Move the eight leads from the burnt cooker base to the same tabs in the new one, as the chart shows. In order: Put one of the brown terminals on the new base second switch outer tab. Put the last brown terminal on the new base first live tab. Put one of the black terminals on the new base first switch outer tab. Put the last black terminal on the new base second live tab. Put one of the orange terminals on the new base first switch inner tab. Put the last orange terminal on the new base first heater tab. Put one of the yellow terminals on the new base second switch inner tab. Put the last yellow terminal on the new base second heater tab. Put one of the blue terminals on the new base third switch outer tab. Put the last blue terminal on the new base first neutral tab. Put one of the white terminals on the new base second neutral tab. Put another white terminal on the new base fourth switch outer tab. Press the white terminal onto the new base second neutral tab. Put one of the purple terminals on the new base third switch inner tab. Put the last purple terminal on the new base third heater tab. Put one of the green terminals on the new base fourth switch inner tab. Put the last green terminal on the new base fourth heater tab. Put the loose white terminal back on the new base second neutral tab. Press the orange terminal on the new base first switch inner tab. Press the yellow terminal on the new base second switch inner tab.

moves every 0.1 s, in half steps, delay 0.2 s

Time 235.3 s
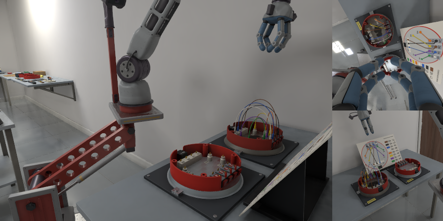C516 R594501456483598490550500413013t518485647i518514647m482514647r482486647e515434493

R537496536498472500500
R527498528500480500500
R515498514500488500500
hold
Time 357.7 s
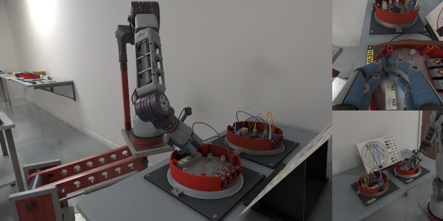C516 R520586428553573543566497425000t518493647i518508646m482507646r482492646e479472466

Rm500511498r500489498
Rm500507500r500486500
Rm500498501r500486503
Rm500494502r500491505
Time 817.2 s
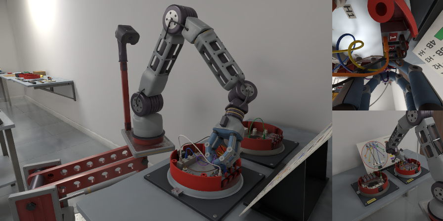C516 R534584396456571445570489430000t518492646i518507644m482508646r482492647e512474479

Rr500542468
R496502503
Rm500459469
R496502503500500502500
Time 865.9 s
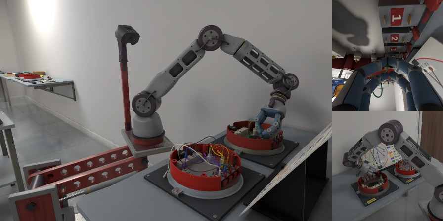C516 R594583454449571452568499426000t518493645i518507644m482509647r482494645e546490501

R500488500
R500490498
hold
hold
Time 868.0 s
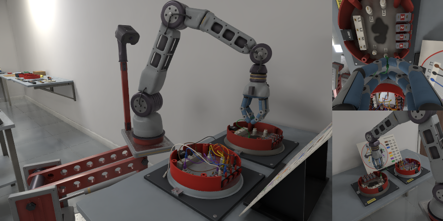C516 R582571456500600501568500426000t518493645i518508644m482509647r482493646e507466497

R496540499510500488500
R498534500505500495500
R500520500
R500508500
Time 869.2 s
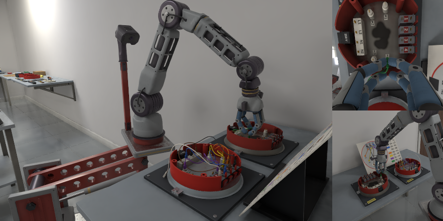C516 R581580456512599512568500426000t518493645i518507644m482511647r482489646e507467493

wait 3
R502508502
R502516502
R505524503500500502500
R507526507
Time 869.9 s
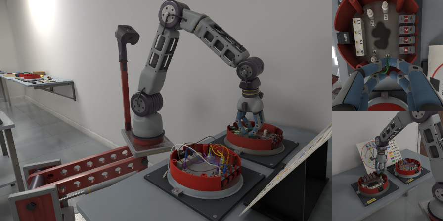C516 R581582456512599512568500426000t518493645i518507644m482511647r482489646e508468493

R508524509
R508518509
R509514507
R507510507
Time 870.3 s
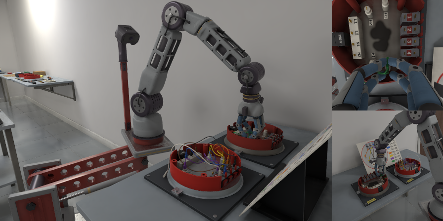C516 R583587458512599512568501426000t518493645i518507644m482511647r482488647e511469492

R505506503
Rm500503501
R502504502m500505502
Rm500507503
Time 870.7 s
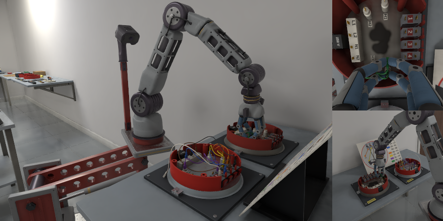C516 R584588458512599511567501426000t518493645i518508644m482509646r482487647e512469492

Rm500508503
R502506502m500509503
R504508501
R504508501
R504508501
Rm500502500
Rm500502499
R504508501m500504499
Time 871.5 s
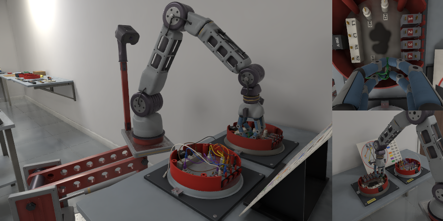C516 R584588459512599511567500426000t518493645i518508644m482510647r482487647e512469492

R504510501m500506500
Rm500509502
R505510503m500512504
hold
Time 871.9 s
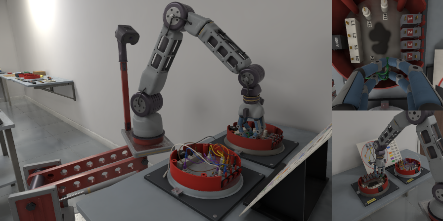C516 R584588459512599511567500426000t518493645i518508644m482508644r482487647e512469492

hold
R504510501
Rm500498502r500505500
Rm500495502
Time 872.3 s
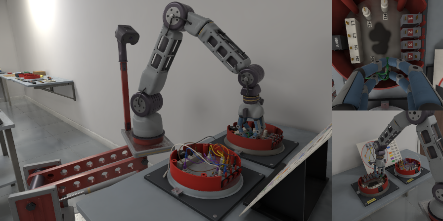C516 R584588459512599510567500426000t518493645i518508644m482510645r482487647e512469493

Rm500492502
Rm500495501r500504499
Rr500507498
Rm500497497r500510496
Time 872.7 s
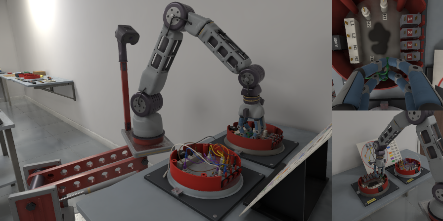C516 R584588459512599511567500426000t518493645i518508644m482507649r482489648e512470492

hold
hold
Rm500501498r500502499
Rm500500497r500503499
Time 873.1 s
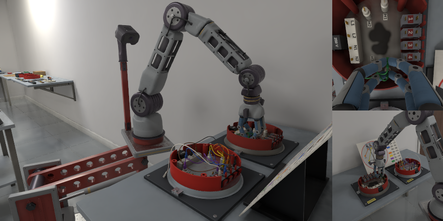C516 R584588459512599511567500426000t518493645i518508644m482508648r482490647e512470492

Rm500501496r500505498
Rm500500496r500506498
Rm500499496r500507498
Rt500527482i500459469m500492496r500509496
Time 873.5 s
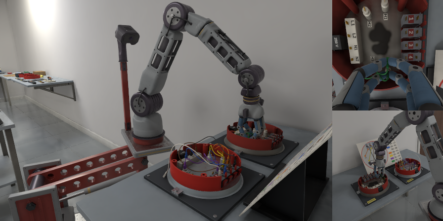C516 R584589459512599511567500426000t518493645i518508644m482509647r482491646e512470492

Rt500517491i500475487m500471483r500529483
Rt501530480i500460470m500456465r500543465
Rt501535474i500455462m500452456r500548457
Rt500535474i500455461
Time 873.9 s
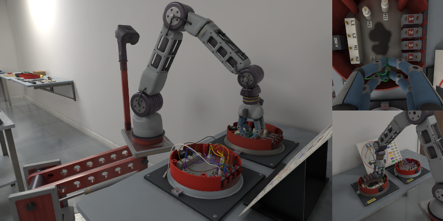C516 R584589459513599510567499426000t518492646i518508645m482509647r482492646e512469492

hold
hold
R502502500t500537471i500452456m500449450r500550451
R500496498t500538470i500452455m500449448r500551449
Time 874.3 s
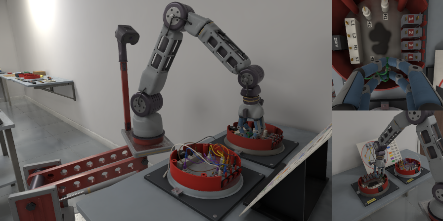C516 R584589459512599511567499426000t518493645i518507644m482509647r482492646e512469492

R500492498r500549451
R502490498m500448447
R502488498
R502484498
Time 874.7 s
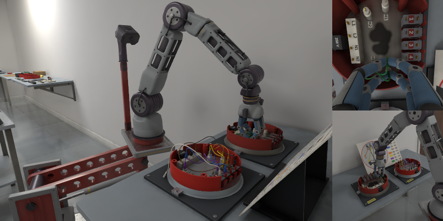C516 R584588459512599511567500426000t518493645i518507644m482510648r482495645e512469492

R502480498
R502480498
R500482498
R500488500t500534475i500455463m500451457r500544461
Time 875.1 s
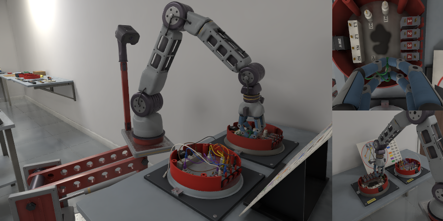C516 R584585459512599512567501426000t518493645i518507644m482510647r482495645e511469493

R500492500t500529480i500460471m500456466r500539469
Rt500529481i500462472m500457467r500538471
hold
hold
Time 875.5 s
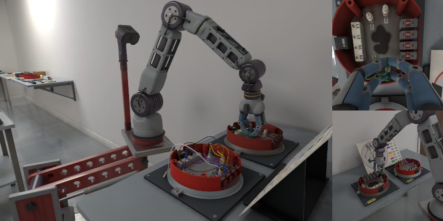C516 R584584459512599512568501426000t518493645i518508644m482510647r482495645e510468493

R500474500498500502500t500527484i500464476m500460471r500536474
R500446500497500505500t500525485i500466478m500462473r500534476
R500420500491498508500t500524486i500468480m500463475r500532478
R500406498486498513500t500523486m500464476r500531479
R490402490483500517500t500523487i500470481m500465477r500530480
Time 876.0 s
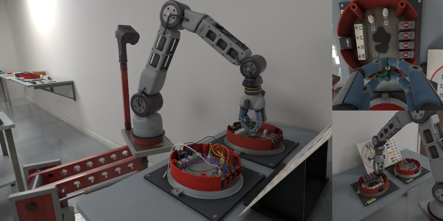C516 R584576459509599510568501426000t518492646i518507644m482510647r482495645e507466497

R479412475483500519500t500525485i500467478m500462474r500534477
R466428459483498519500t500527483i500464475m500459470r500537473
R454448443481498520500t500530480i500461471m500456466r500539469
R444470433481498520500r500539470
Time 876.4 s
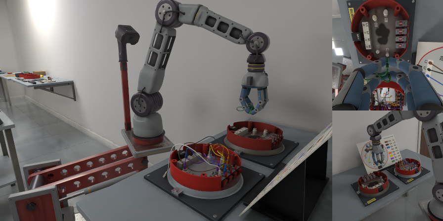C516 R580556455497600497568500427000t518492646i518507644m482510647r482495645e503464500

R438486425481498520500t500529481i500461472m500457467
R436496422481498520500
R436502422481500520500
R436504422481500520500
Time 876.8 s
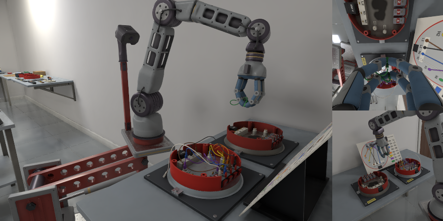C516 R567549439484597483569499428000t518492646i518507644m482510647r482495645e501464499

R436502422481498520500
R436502422479498520500
R436504422479498520500
R436508422481498520500
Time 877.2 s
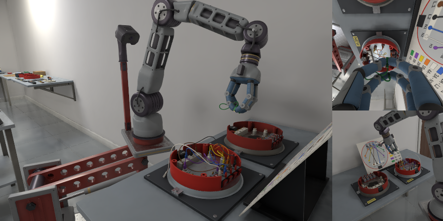C516 R553549421470591470570499429000t518492646i518507644m482510647r482495645e500465495

R436514424481498518500
R444532433481498518500
R454552443483498519500
R466572459486500515500
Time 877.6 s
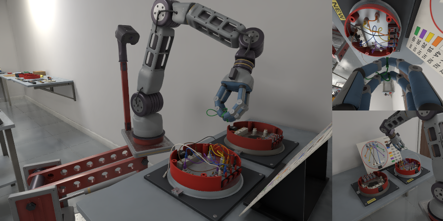C516 R539551404459581457571498429000t518492646i518507644m482510647r482495645e501466490

R477584474490500510500
R483582483
R485572484498500502500t500524486i500468480m500463475r500532478
R487554484t500522487i500470482m500466478r500530480
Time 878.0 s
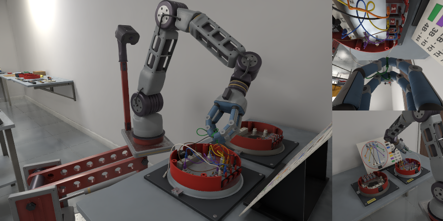C516 R532567395452572450571499430000t518492646i518507644m482510647r482495645e507471482

R489538486t500521488i500472483m500467479r500528482
R493518493
R498506498
hold
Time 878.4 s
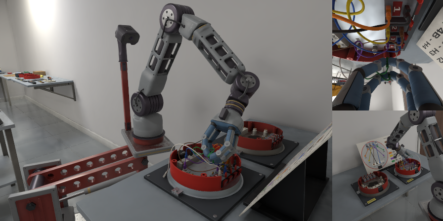C516 R529577392451571450571499430000t518492646i518508645m482510647r482495645e509473478

hold
hold
R498504500495498495500
R494512499490494490500
R494516499488494488500
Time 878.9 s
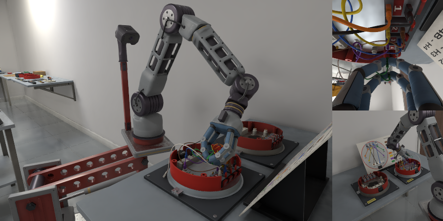C516 R529578392453571449571497430000t518492646i518508645m482510647r482495645e509473478

R496518501490496490500
R498516502495498493500
R500514502
hold
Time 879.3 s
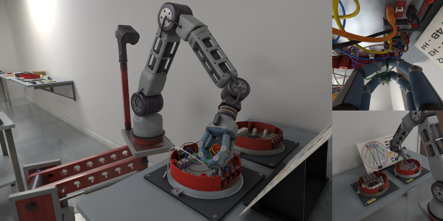C516 R528581392460571442573487433000t518492646i518508645m482510647r482495645e507472479

R502504500
hold
hold
hold
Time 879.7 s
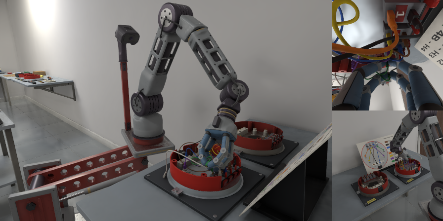C516 R528583392460571442573487433000t518492646i518508645m482510647r482495645e507472479

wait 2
R502504500
R502506500
R500506500
R502504500t500523487i500470482m500466478r500530480
R504504497t500525485i500467478m500462474r500534476
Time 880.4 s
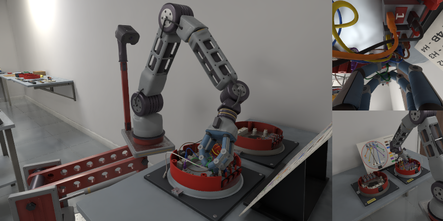C516 R528583392460571442573487433000t518492646i518508645m482510647r482495645e508473478

R502504498t500528482i500463474m500459469r500537472
R497504496t501529481i500462472m500457467r500538470
R498504498
R498502502m500458468r500538471
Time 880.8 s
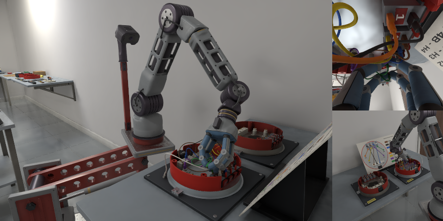C516 R528584392460571442573487433000t518492646i518507644m482510647r482495645e508473478

hold
hold
R502502500
R504502497
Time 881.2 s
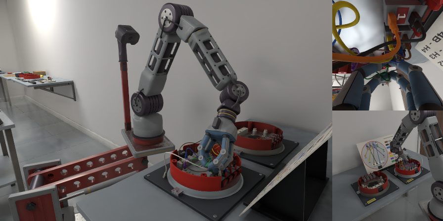C516 R528584392460571442573487433000t519493645i518507644m482510647r482495645e508473478

hold
hold
R502502498
hold
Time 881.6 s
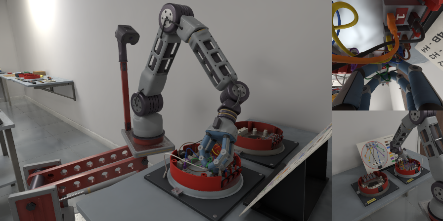C516 R528584392460571442573487433000t519492646i518507644m482510647r482495645e508473478

hold
R502502500
R500504502t500530480i500461471m500456466r500540469
R500508502i500460470m500456465r500540468
